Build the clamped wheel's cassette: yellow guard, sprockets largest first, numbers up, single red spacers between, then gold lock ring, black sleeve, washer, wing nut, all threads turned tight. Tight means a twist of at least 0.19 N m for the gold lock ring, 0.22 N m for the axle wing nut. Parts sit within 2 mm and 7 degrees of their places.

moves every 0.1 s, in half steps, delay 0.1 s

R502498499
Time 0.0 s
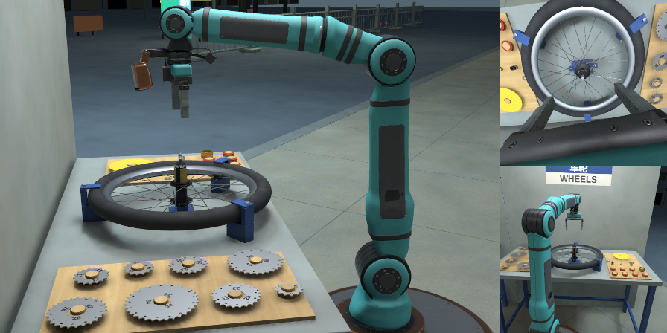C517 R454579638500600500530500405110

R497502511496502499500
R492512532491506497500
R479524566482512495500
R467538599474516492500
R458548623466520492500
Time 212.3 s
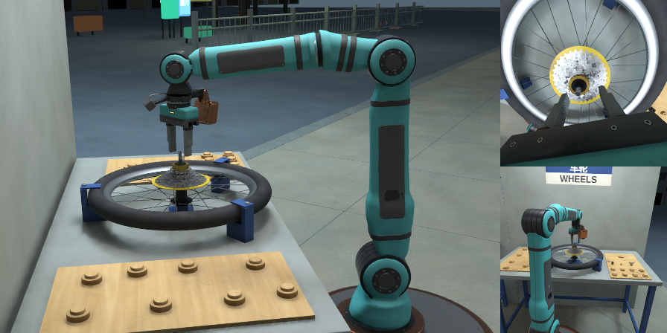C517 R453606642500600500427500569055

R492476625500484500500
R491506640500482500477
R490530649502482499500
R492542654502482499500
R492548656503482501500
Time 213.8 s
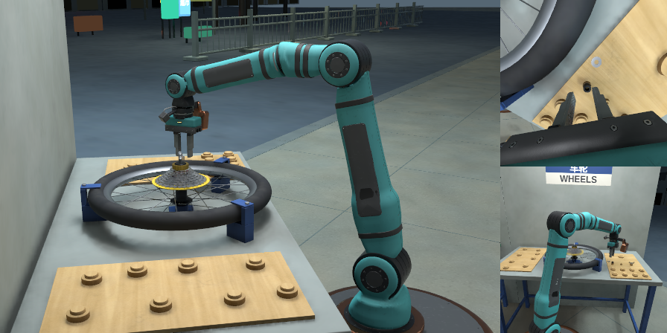C517 R447633719500600500409500541032

R502516512
hold
hold
hold
R502506499
R502514499
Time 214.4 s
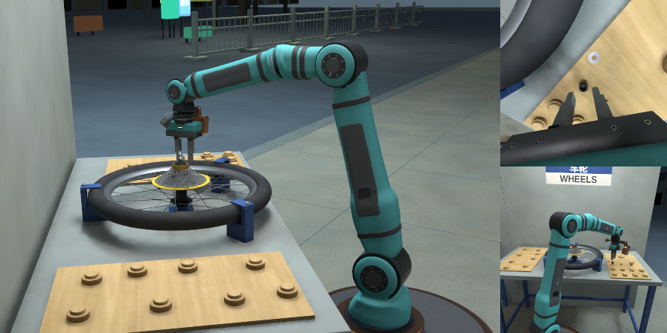C517 R447636721500600499409501540032

R504526499
R504532499
R503534497
R503532497
R501526497
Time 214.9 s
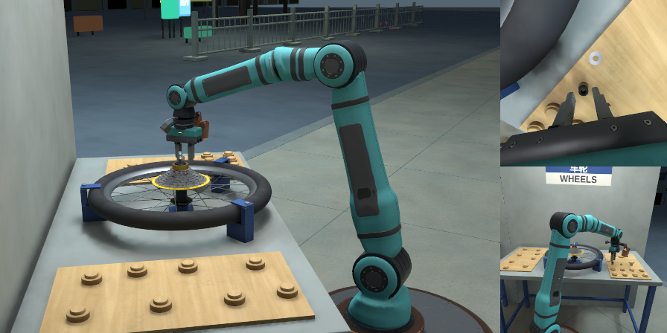C517 R447641721500600499409501540032

R502518499
R502510499
hold
hold
R502498499503500501477
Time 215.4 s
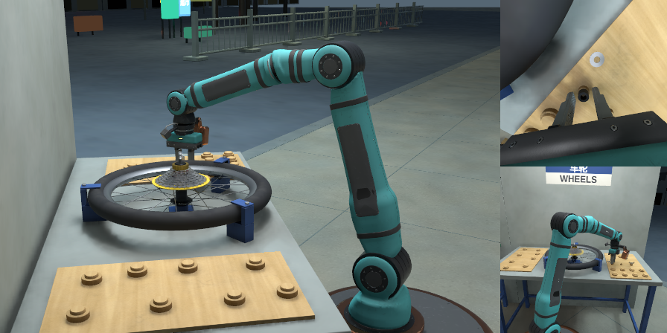C517 R447645721500600499409501540032

hold
hold
R502496499500500500500
hold
hold
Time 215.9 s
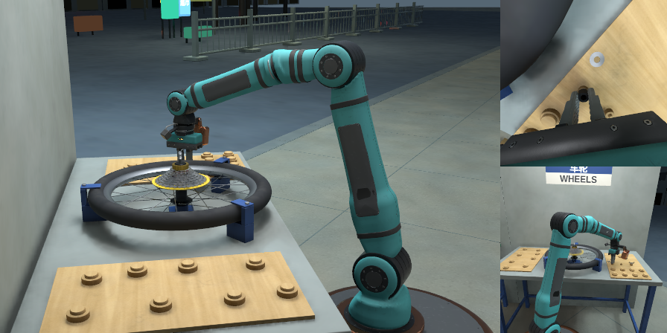C517 R447646721500600500409500540018

hold
R503476497
R503454491
R504420467
R507400439
R509390406
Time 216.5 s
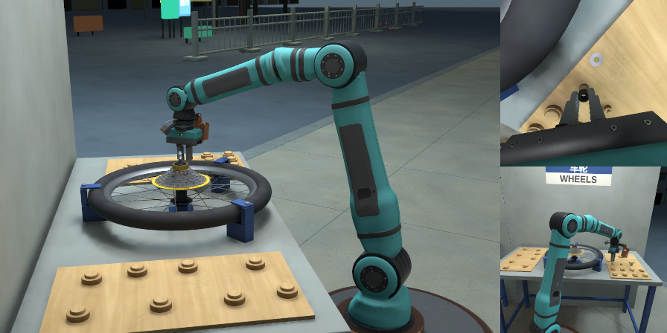C517 R447640720500600500409500540018

R511392385
R513404365
R513416355
R515428346
R515434341
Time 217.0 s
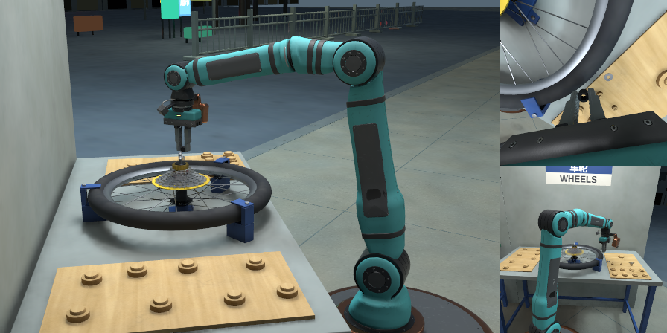C517 R448620698500600501409500540018

R515440339
R514442338
R514444338
R515446339
R515456346
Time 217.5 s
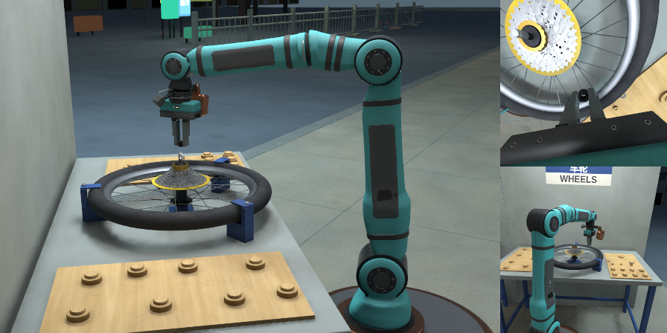C517 R451608666500600501409500541018

R513470359
R511484387
R509492419
R506496454
hold
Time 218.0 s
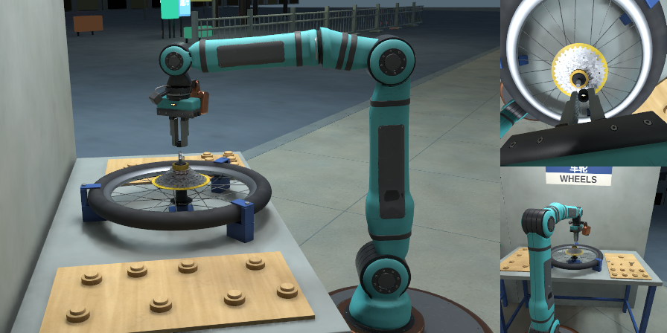C517 R453603641500600501409500540018

hold
R501500497
hold
hold
hold
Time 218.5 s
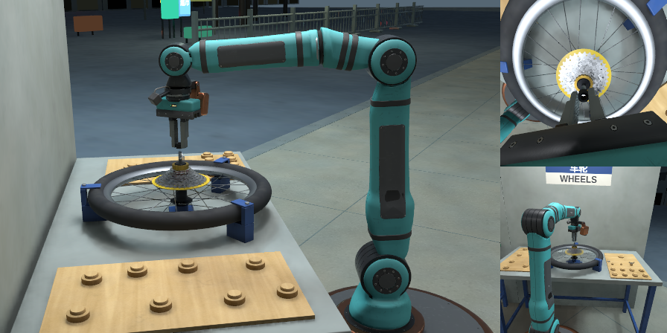C517 R453603638500600500409500540018

hold
R502500499
R502504499
R503510501
R504514501
R504520501
R504526499
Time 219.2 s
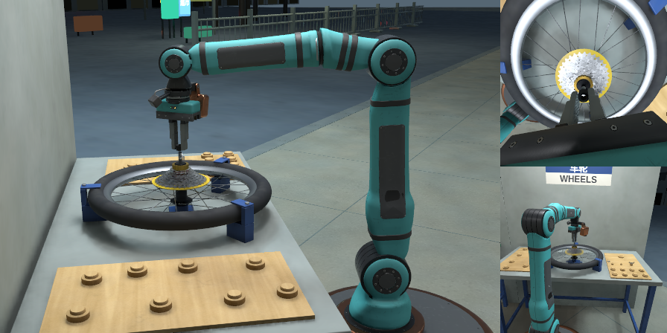C517 R453604638500600500409500540018

R502532499
R502536499
R502532499
R502524499
R502514499
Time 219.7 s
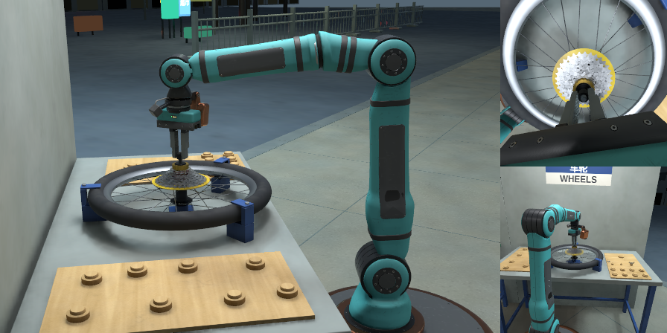C517 R453611638500600500409500540018

hold
hold
hold
hold
R502498499500500500513
hold
